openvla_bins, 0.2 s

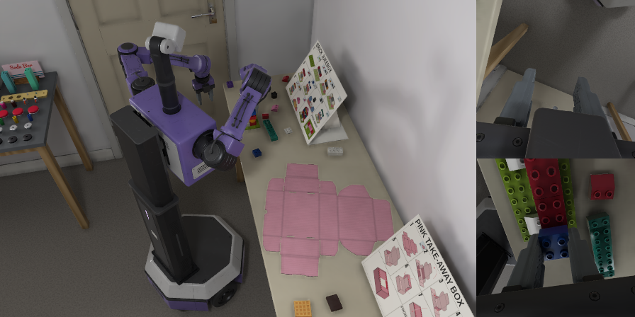R 63 -223 2069, 6 67 74, 98 -18 8, 30. L -156 -282 2133, 5 66 75, -90 35 -25, 48. Base. Camera 1479, -5 -67 -74

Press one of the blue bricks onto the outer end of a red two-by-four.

128 129 130 128 128 128 0 128 128 128 128 128 128 130 128 128 128
